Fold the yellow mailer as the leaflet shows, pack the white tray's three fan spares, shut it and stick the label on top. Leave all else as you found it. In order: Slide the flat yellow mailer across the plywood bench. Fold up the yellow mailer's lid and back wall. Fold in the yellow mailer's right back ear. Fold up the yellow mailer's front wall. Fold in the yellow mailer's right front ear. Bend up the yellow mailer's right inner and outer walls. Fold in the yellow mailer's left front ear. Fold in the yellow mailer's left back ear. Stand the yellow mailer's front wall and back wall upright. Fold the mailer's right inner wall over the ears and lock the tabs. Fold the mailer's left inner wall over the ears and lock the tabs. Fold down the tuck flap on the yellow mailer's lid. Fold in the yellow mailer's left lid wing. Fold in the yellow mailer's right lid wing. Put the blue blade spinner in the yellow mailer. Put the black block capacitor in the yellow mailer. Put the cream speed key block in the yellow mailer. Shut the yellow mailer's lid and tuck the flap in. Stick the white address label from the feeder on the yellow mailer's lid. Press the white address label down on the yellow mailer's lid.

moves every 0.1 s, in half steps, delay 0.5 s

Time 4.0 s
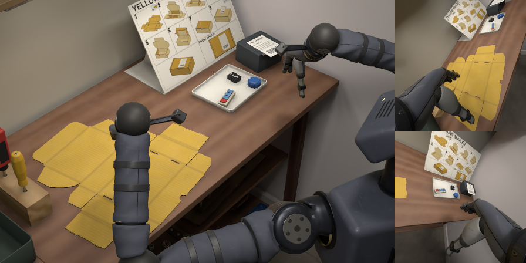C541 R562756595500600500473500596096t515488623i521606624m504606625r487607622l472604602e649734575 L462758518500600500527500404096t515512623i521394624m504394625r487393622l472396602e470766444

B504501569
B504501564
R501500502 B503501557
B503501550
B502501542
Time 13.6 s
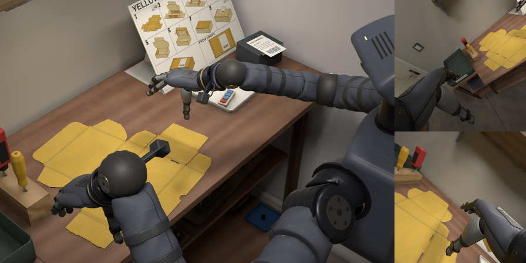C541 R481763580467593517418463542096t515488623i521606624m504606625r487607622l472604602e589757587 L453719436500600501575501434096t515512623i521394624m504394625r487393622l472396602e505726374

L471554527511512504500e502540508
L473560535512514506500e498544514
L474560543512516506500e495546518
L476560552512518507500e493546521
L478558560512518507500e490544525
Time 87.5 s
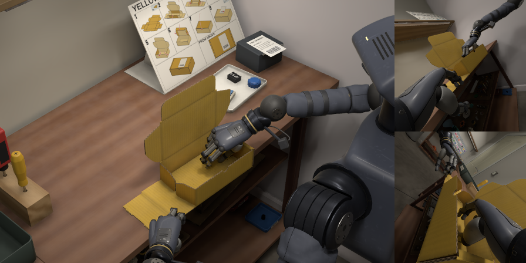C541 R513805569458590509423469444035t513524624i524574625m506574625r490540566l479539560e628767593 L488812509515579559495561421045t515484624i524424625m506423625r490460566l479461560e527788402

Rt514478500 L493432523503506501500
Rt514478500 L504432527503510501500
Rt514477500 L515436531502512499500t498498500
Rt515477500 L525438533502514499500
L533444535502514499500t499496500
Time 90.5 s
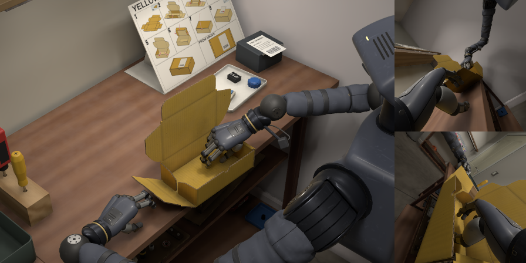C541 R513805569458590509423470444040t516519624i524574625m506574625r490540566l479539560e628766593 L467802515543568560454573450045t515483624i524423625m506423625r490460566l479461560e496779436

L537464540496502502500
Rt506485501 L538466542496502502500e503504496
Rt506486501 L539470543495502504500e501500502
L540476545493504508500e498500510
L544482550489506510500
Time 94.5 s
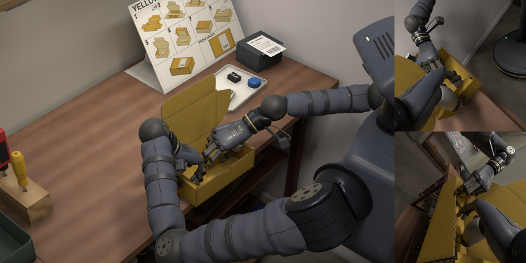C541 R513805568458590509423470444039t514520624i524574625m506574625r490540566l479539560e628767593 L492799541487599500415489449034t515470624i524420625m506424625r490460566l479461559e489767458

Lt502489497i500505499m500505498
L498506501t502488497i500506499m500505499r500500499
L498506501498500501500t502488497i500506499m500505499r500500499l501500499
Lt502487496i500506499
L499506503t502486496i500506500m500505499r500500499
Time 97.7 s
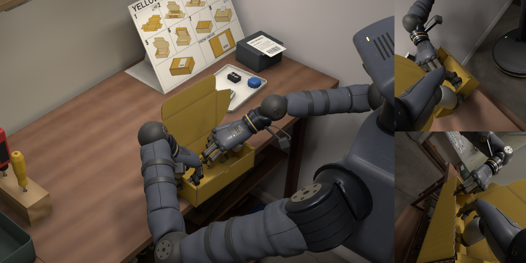C541 R513805568458590509423470444039t514520624i524574625m506574625r490540566l479539560e628767593 L491800540487599500415489449017t514463623i523429625m505432624r490457557l478458551e488767456

L500510500504502489500t506470484i499516495
L500510500506500488500
L501510502506502488500
hold
Lt507474487
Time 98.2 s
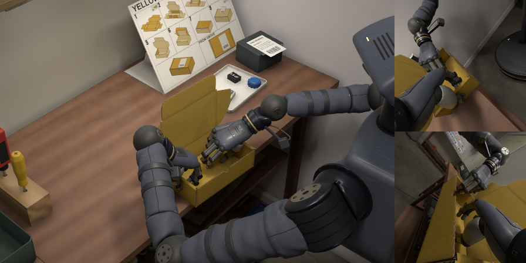C541 R513805568458590509423470444039t514520624i524574625m506574625r490540566l479539560e628767593 L491800540493600505414497448015t514461622i523429625m505433624r490457557l478458551e489769454

Lt508473487i498513496m500510496
Rt506488501
L505508506501500497500t507476488i499511497m500509497
L504518505505500491500t507479490i499510497m500507497
L504528505508502485500t506482492i499508498m500506498
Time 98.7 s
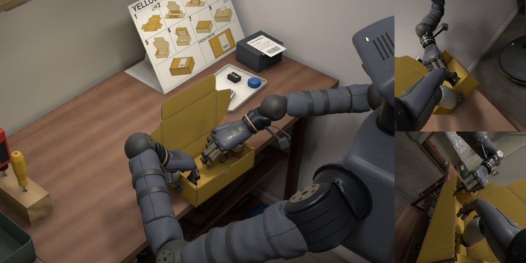C541 R513805568458590509422470444040t514519624i524574625m506574625r490540566l479539560e628767593 L490801539500600509414505449006t513456621i523434624m505438622r490457557l478458551e489770453

L504536505t505483493i499507498m501505498
Rt507488501 L504544505498502496500t503483493i500505499
Rt507489501 L505552506494502501500m500504499
L504560505492500502500t501484493m500503499
L504560505i499504499
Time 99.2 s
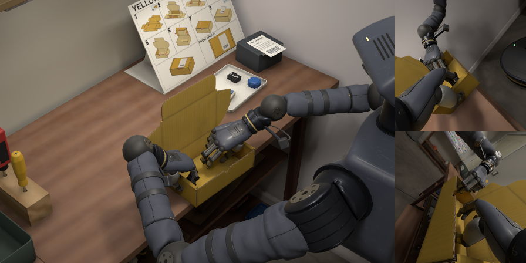C541 R513805568458590509423470444040t514519624i524574625m506574625r490540566l479539560e628767593 L490802539505599513415511449004t515456621i523435624m505439622r490457557l478458551e490771452

Lt501484493
L504558503
Rt509489501 Lt500484493i500503499
R499526507 L504554503
R498514505 L503538501t500485494m500502500
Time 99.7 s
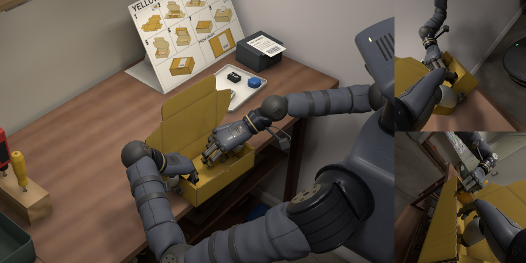C541 R513805568458590509423470444039t513520624i524574625m506574625r490540566l479539560e628767593 L490803539504599515414512450005t517457622i523436624m506439622r490456555l478458551e491771452

R496502506 L498522501
R489500514497500499500t509489501 L491520509
R483502519 L482520518
R478506524 L476520523495498498500
R475508526t501495500 L472520525t500484494i499506499m499505498
R475510526t499497500 L469520524
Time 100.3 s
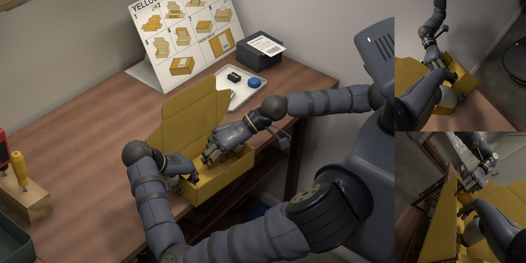C541 R513805568458591509423470444041t515518624i524574625m506574625r490540566l479539560e628767593 L490803539504599514414511450005t517457622i523436624m506439623r490456555l478458551e491772452

R476510523t497499500 L470520521
R483510515t496500500 L477520513t500485493m500505498
R491508509t496501500
Rt497502500
Rt497503500
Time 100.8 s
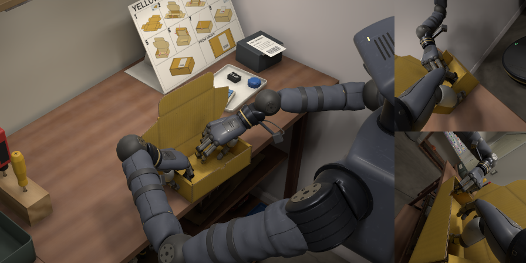C541 R509804573458590508423469445046t521513625i524574625m506574625r490540566l479539560e625766594 L487803543504599513414510450004t518456622i523435624m506438623r490456556l478458551e490769457

L496504502500500500500
Rt499503500
hold
Rt500502500
Rt500502500
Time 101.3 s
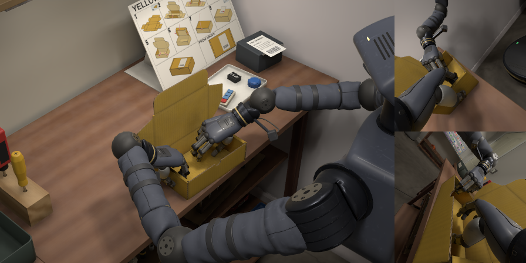C541 R507804575458591508422470445044t516515625i524574625m506574625r490540566l479539560e622766594 L484803545505599513414510450004t518455622i523434625m506438623r490456556l478458551e490768460

Rt501502500 L500500500500500500500
hold
hold
hold
R502518499 Lt500488495i500506498m500505498
R502532499t501500500 L501494502497498499500t500496499i500502500m500502500
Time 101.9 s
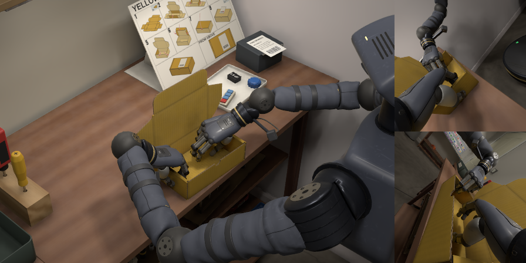C541 R506805575459591508423470445040t514519625i524574625m506574625r490540566l479539560e622766594 L484803546504599513414510450004t518455622i523434625m506438624r490457556l478458551e490768460

R502534499 L506464504491496504500t500501500i500499500m500499500
Rt505495501 L506430504489498510500t500502500i500498500m500498500
R500526500t507491502 L491414491499500498500t500502499i500496500m500496500
Rt508489502 L473420477509500482500t500502499i500495500m500495500
Rt509486503 L463440474515494471500t498519501i500488500m500487500r500501502l501502502
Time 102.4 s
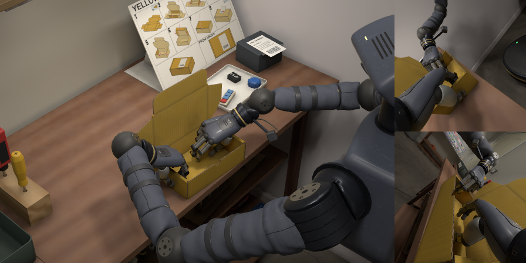C541 R506805575458590509423469445036t513523624i524574625m506574625r490540566l479539560e622766594 L484803545504599513414510450005t518455622i523434625m506438624r490457556l478458551e490768460

Rt509485503 L464458482515488466500t498525502i500485501m500484501r500502506l500501503
Rt510484503 L471472492509484464500t498522501i501490500m500489501r500501505l500502506
Rt511483503 L476478501508482465500i501498500m500496501
Rt511482503 L478484504506482466500t499505500i500503500r500500502l500500503
Rt511481503 L478486504506480466500i500503500r500500502l501500502
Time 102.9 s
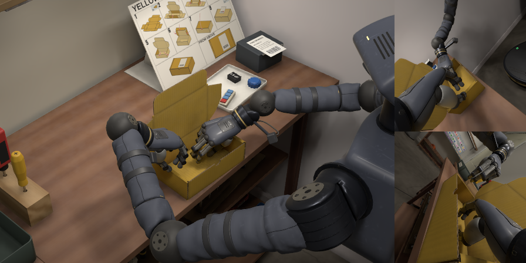C541 R506806575458590509423469444031t511528622i524574625m506574625r490540566l479539560e622766593 L482784542508599513415514449015t518460622i523429625m506432624r490457556l478458551e486762459

Rt511480502 L479486503506480466500
Rt512480502 L479486503506480466500t500501500r500500502
Rt512479502 L480486505504480467500l500500501
Rt513479502 L482488504504478467500
Rt513478502 L482486504506480466500r500501501
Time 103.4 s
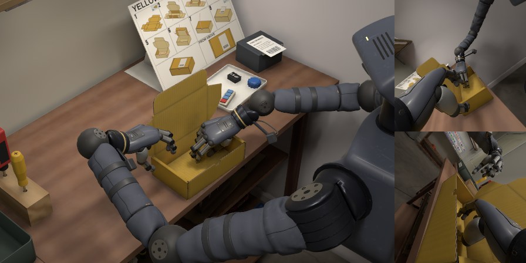C541 R506806575457590509423469444033t512526623i524574625m506574625r490540566l479539560e622766593 L476776541538589527436546438052t515486624i523419625m506419625r490459563l478460558e486763457

Rt513477501 L481486502506480466500
Rt513477501 L482486504506480466500
Rt513476501 L484488503506480466500
L483486506506480466500
Rt513475501 L482484509504480467500
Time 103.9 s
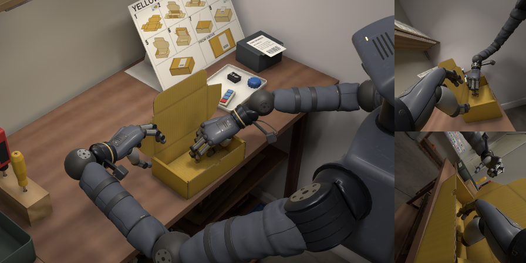C541 R505806575457590509423469444034t512525623i524574625m506574625r490540566l479539560e622766593 L472771542555574538463563432052t515487624i524420625m506420625r490459565l479461559e488766456

Rt514475501 L481482516501480466500
Rt514474501 L481480525501482466500e509510500
L479470552495488467500
Rt514474501 L478462575488494470500
Rt514474500 L487472560489498481500
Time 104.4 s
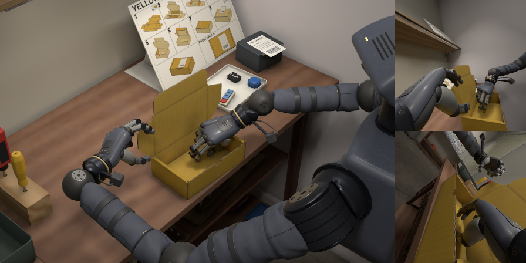C541 R505805575457590509423469444035t513524623i524574625m506574625r490540566l479539560e622766593 L468766543567552553497573432052t515487624i524420625m506420625r490460566l479461559e491772453

Rt514474500 L495492527
Rt514473500
hold
Rt514473500 L503502505
Rt515473500 L526502530
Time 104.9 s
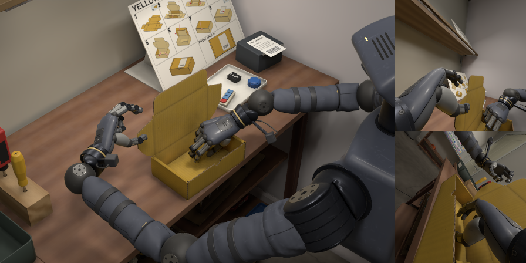C541 R505805575457590509423469444036t513523624i524574625m506574625r490540566l479539560e622766593 L463757554573534559526567430052t515487624i524420625m506420625r490460566l479461559e492771459

L550502553500500500500
Rt515474500 L562502563
Rt516474500 L558502561501500502500
L538502537508500512500
L514506511514500524500
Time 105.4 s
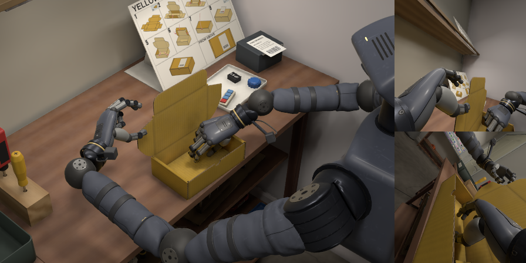C541 R505805575457590509423469444037t513522623i524574625m506574625r490540566l479539560e621766593 L464757556573534559527566429052t515487624i524420625m506420625r490460566l479461559e491769461

Rt515478500 L499506498517498532500
Rt515479500 L499504498520500532500
Rt515480500 L502502499520500532500
Rt515481499 L502502499517500532500
Rt514482499 L501504497517500532500e497500495
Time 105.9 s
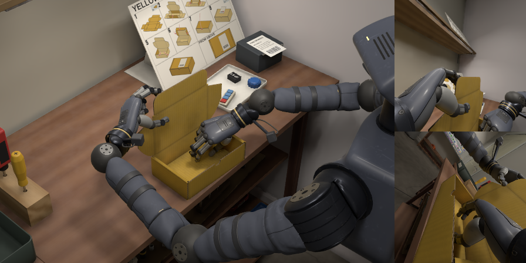C541 R505805575457590510423469444040t515519624i524574625m506574625r490540566l479539560e622766593 L477757568571536560522570432052t515487624i524420625m506420625r490460566l479461559e497773467

Rt514483500 L500504496519500531500
L502504495519500531500
Rt513484500 L505502496517500532500
Rt513485500 L505502493517500532500
Rt513485501 L504504494517500532500
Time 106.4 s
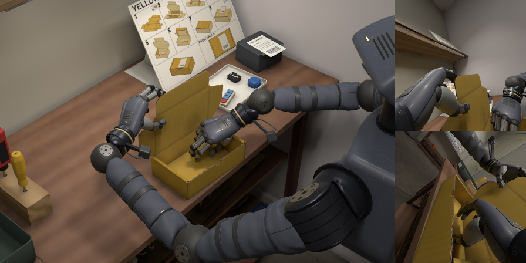C541 R505805575457590510423470444041t516518624i524574625m506574625r490540566l479539560e622766593 L477758567559544568499584446052t515487624i524420625m506420625r490460566l479461559e498774467

Rt513486501 L504506494518502533500t495499500
L504508494518502533500t493499500i501500501
Rt513486501 L504508494520500532500t491499500
L504512494520500532500t489500500
Rt512487501 L505522493518500533500t488501500i502502500
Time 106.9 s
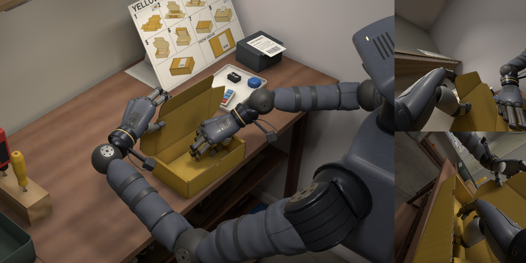C541 R506805575458590510423470444041t516518623i524574625m506574625r490540566l479539560e622766593 L478758565545547576474588461053t519487624i523420625m506420625r490460566l479461559e499776466

L507532492518500533500t487502500i502503500
L507548492514500529500t486504499
L505562496509500518500t487507499i502505499
Rt512487501 L497568504499500503500t490509499i502507499
L492562511489502487500t493509499i502509499
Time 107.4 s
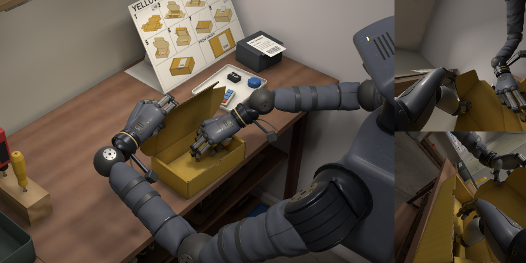C541 R506805575458590510423470444040t515519624i524574625m506574625r490540566l479539560e622766593 L480759562531543585447582478050t521483625i523417626m506420625r490460566l479461559e501778464

Rt512488501 L489554514482502477500t496509500i502509500e497498504
Rt511488502 L490548516479500470500t498507500i501508500e495496504
L488540517477500467500t506493500i499503500m501505499
Rt511488502 L487530515478500468500t508488500i498500500r500500499l500500499
L490522511484500481500t507489500i498498500m500506499r500500498l500500498
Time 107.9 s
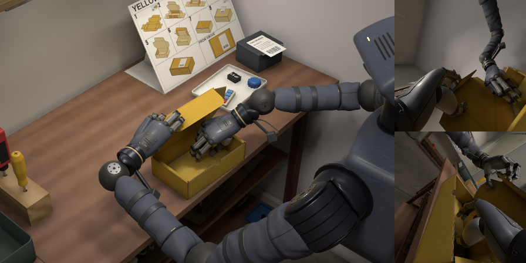C541 R506805575458590510423470444040t515519624i524574625m506574625r490540566l479539560e622766593 L482769560526540588439577483052t510484624i524416625m506417625r490460566l479461559e504782462

Rt511488501 Lt503503500i499497500m499507500r500500501l500500501
L496510506496500497500m499507500
Rt510488500 Lm499508500r499500502
Lm500508499
Lm500509499
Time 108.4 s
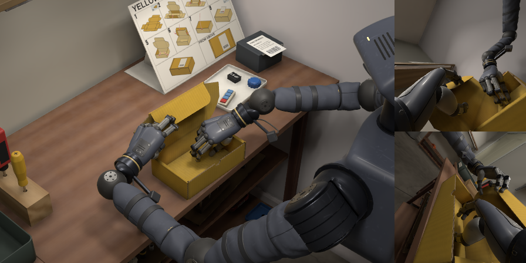C541 R506805575458590510423470444039t515520625i524574625m506574625r490540566l479539560e622766593 L480777562538545581459586471049t513482624i524423625m507414625r490460565l478461559e504781464

Rt510487501
Lt500499500m499505499
Rt509488502 L486506489t500495501i500505501m499501500
L469506464498500501500m499499500
L458506445501500502500t500496500i500505500
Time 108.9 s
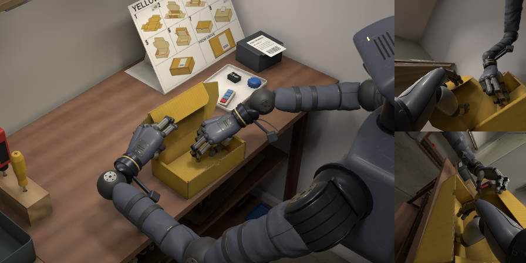C541 R506805575458590510423470444039t515520624i524574625m506574625r490540566l479539560e622766593 L480778562538545580460587470053t515487624i523420625m507417626r490460566l478461560e504781464

L455506439501498502500t501496499i500501499m500505499r501500499l501500499
L454506447495498494500t501493499i500503499m500508499r500500498l501500498
L452502456488500479500t501493499i500503499m500507499r500500497l500500498
Rt509488501 L449502463483500468500t500493499i500504499m500505499r500500497l500500498
L448504465479500466500t499500500i500500501m500501500r500500501l500500501
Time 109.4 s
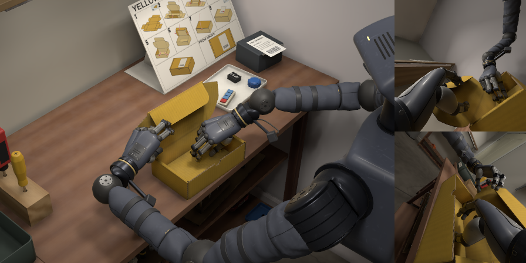C541 R506805575458590510423470444038t514520624i524574625m506574625r490540566l479539560e622766593 L477778557538546580459586470047t515483625i523424626m506416626r490460567l478461560e503781462

L456502473481494469500t499506501i500497501m500501501
Rt508488501 L470498483482484473500m500500501
Rt508488501 L485496496482476477500r500500501e514524455
L492496506482472482500e520528450
L497496512483470484500
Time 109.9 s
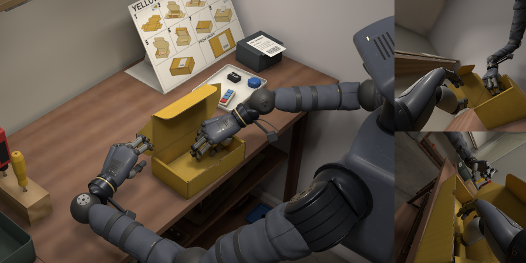C541 R506805575458590510423470444039t514520624i524574625m506574625r490540566l479539560e622766594 L465778543544546577472588462032t516474623i523429624m506425624r490460563l478461558e498778455

L498496514486468485500
L497496517487466486500
L496496520485466487500
L494496520484468485500
L493496521486468485500
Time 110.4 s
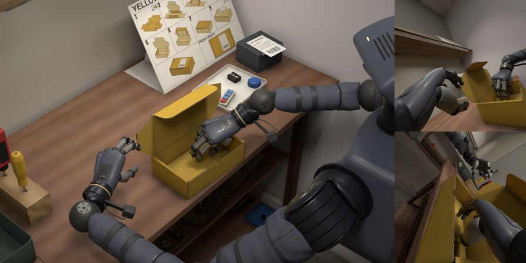C541 R506805575458590510423470444039t514520624i524574625m506574625r490540566l479539560e622766593 L460776540541549577500584446040t515480624i523426625m506425625r490460566l479461559e499781446

L492498520485468487500
L490498520485468487500
Rt508488501 L488498521486466485500
L489498523486468485500
L487498524487468486500e517516534
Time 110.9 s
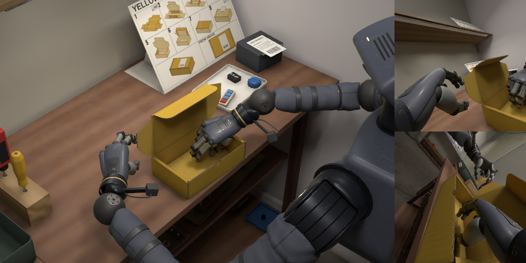C541 R506805575458590510423470444039t514520624i524574625m506574625r490540566l479539560e622766594 L459775544524556579528574439040t515480624i523426625m506425625r490460566l479461559e504785437

L484500521485466487500
L481502520484466485500
L478502519484466485500
L478502519484466485500
L477504518484466485500
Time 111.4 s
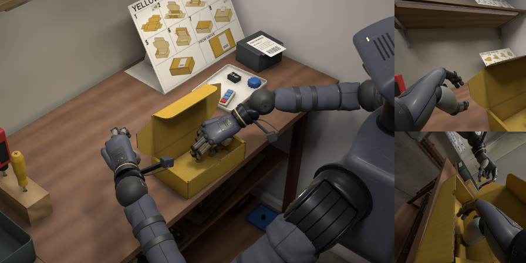C541 R506805575458590510423470444039t514520624i524574625m506574625r490540566l479539560e622766594 L457773549508564576553561442040t515480624i523426625m506425625r490460566l479461559e501783432

L483504515487474491500
hold
L493506503
hold
hold
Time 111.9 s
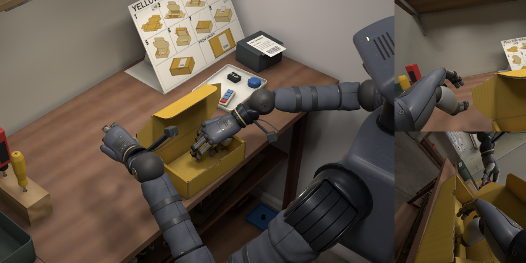C541 R506805575458590510423470444039t514520624i524574625m506574625r490540566l479539560e622766593 L453773553495574567577546455040t515480624i523426625m506425625r490460566l479461559e509789448

hold
hold
L496506506
L495508507
Rt508489501
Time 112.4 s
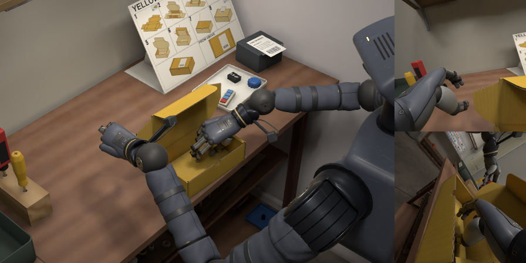C541 R506805575458590510423470444039t514520624i524574625m506574625r490540566l479539560e622766593 L451773554492577564581542460040t515480624i523426625m506425625r490460566l479461559e511789455

hold
L497504504
L500504504
L514506511e501502497
L531508518499498498500e501504493
L543510510e512510488
L546510498
L550510498501506497500t506505501
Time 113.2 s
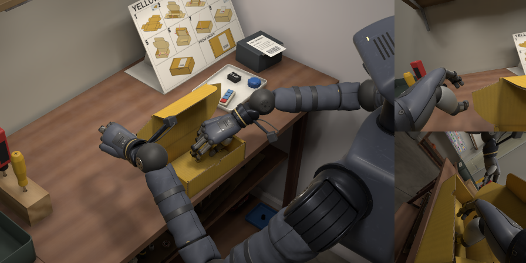C541 R506805575458590510423470444039t514520624i524574625m506574625r490540566l479539560e622766593 L451774554492577564581542460040t515480624i523426625m506425625r490460566l479461559e511789455

Rt509490502 L553508508501512497500t509508502
Rt510491502 L548508517503522496500t511509502
Rt510492502 L535506521505532496500t510506501
L521508521504536494500
L515508522505536493500
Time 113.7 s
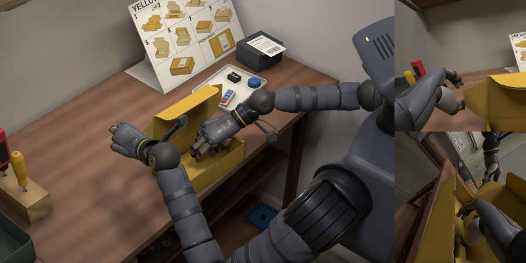C541 R506805575458590510423470444040t513519624i524574625m506574625r490540566l479539560e622766594 L458774554491577563582542461034t509475623i523426625m506425625r490460566l479461559e513790453

Rt510490501 L513506523505536493500e468480493
L512506525504538494500e470478501
Rt511490501 L510506531504538494500t502501501
L509508533505536493500t501500501
L508508534505536493500
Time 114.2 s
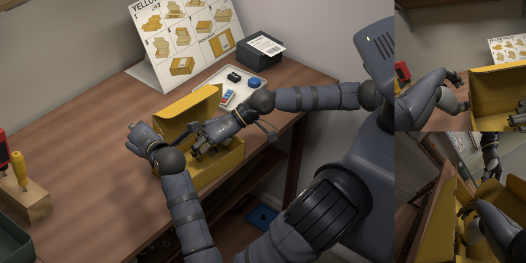C541 R506805575458590510422470444039t513520624i524574625m506574625r490540566l479539560e622766593 L470775557507575565572541444042t517482624i523426625m506425625r490460566l479461559e510790447

L508508539505536493500t500498500
L502510546505528496500t499498499
L495512554503520496500t499497499
Rt512491501 L484512554t498497499
L475510550500504500500
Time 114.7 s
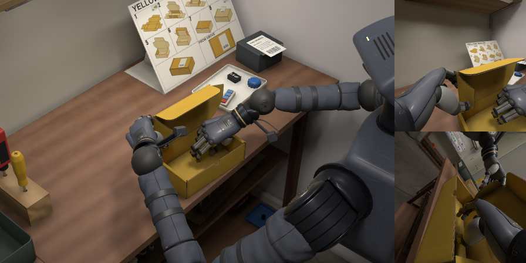C541 R506805575458590510422470444039t513520624i524574625m506574625r490540566l479539560e622766593 L475776563533572562552541425043t518484625i523425625m506425625r490460566l479461559e501783448

L481510534t498497500
Rt512491502 L492506511
L505502464500496500500t497495500
L511496421500494500500t497494499
L487492400t497496499
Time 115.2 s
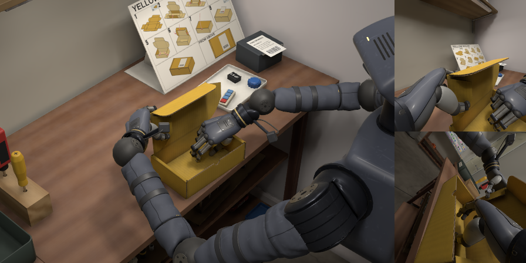C541 R506805575458590510423470444039t513520624i524574625m506574625r490540566l479539560e622766593 L476777574549568554535542416042t517482624i523425625m506425625r490460566l479461559e498776462

L459490402
L450494420t500501500
Rt512490501 L462500440t501502501
L478504468
L489504490
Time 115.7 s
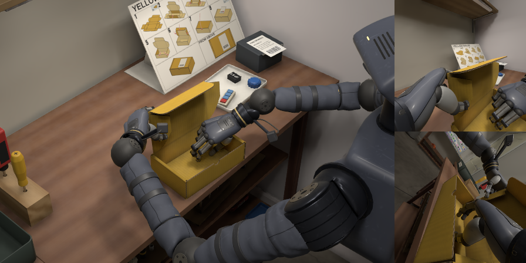C541 R506805576458590510423470444038t514521624i524574625m506574625r490540566l479539560e622766594 L475777569548568555536542416040t515480624i523425625m506425625r490460566l479461559e498778458

Lt501501500
L497504504
hold
hold
Re503526483
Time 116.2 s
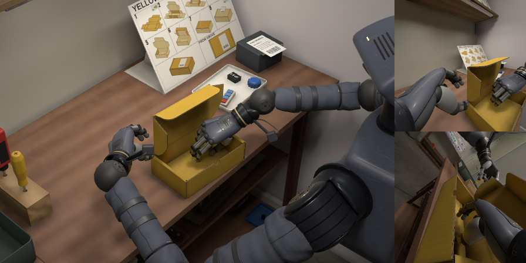C541 R506805575458590510423470444039t514520625i524574625m506574625r490540566l479539560e622766594 L467775550548568555536542417040t514480624i523425625m506425625r490460566l479461559e496778443

Re504542471
Rt512489500e502548463
Re503548461
Re502544463
hold
hold
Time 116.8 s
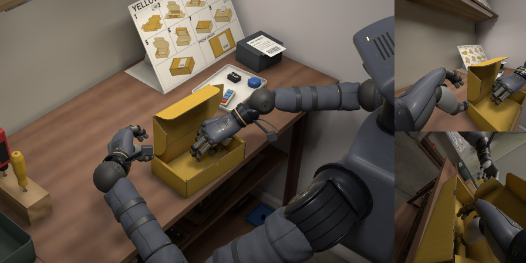C541 R506805575458590510423470444039t514520625i524574625m506574625r490540566l479539560e622767593 L467775550548568555536542417041t515481625i523425625m506425625r490460566l479461559e496778443

R503528496 L499502503499500503500
R513502485t512490502 L508506498502504514500
R524472475 L518508491504508527500
R533444475494504501500 L527506487505512533500
R537430484494510501500t498502500 L531504485506512535500
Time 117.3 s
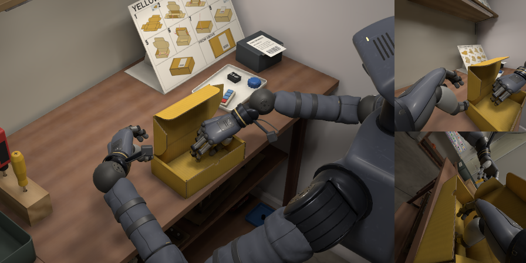C541 R506805575458590510423470444039t514520623i524574625m506574625r490540566l479539560e622775586 L467775550548568555536542417041t515481625i523425625m506425625r490460566l479461559e495778443

R538444500491516495500t491507499 L531506485506510535500
R535462517488522494500t491508499 L529508486506510535500
R531478527487526495500 L527510487505512533500
R530486530486526494500 L529508486505512533500
R530486530488526493500 L529506486506512535500
